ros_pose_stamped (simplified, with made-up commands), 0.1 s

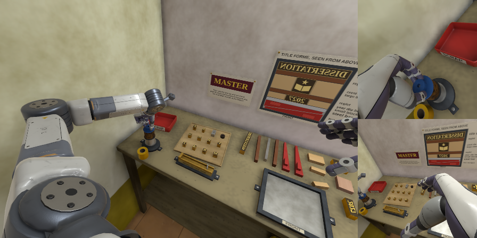R 460 -2 414, -13 73 -67, 97 23 6, 96, tips 15 -12 123, 21 106 124, 4 106 125, -13 107 122, -28 104 102. L 462 595 133, 0 0 -100, -8 -100 0, 22, tips 15 -27 124, 24 -63 125, 6 -64 125, -9 -40 60, -21 -40 54. Camera 115 60 627, 59 55 -59, 68 -73 0
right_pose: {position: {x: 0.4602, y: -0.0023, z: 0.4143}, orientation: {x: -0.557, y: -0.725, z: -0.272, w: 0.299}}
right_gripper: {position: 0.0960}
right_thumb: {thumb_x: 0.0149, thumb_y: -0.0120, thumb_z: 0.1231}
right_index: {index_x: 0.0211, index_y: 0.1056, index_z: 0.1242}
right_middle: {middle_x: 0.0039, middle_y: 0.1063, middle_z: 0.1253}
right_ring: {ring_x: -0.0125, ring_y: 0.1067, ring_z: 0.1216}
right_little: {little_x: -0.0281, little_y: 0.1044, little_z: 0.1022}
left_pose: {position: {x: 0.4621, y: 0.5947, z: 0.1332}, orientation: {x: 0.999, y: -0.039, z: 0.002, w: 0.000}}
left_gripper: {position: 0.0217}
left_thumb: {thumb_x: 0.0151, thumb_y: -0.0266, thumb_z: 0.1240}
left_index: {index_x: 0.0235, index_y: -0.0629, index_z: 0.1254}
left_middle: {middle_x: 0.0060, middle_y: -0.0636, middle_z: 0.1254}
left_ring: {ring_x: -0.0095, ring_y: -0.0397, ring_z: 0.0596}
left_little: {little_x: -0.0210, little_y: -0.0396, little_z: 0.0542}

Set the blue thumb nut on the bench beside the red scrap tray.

right_pose: {position: {x: 0.4592, y: -0.0024, z: 0.4145}, orientation: {x: -0.557, y: -0.725, z: -0.272, w: 0.299}}
left_pose: {position: {x: 0.4613, y: 0.5941, z: 0.1363}, orientation: {x: 1.000, y: -0.029, z: 0.000, w: -0.001}}
left_gripper: {position: 0.0070}
left_thumb: {thumb_x: 0.0171, thumb_y: -0.0453, thumb_z: 0.1190}
left_index: {index_x: 0.0219, index_y: -0.0528, index_z: 0.1223}
left_middle: {middle_x: 0.0057, middle_y: -0.0537, middle_z: 0.1213}
left_ring: {ring_x: -0.0095, ring_y: -0.0407, ring_z: 0.0576}
left_little: {little_x: -0.0207, little_y: -0.0399, little_z: 0.0529}
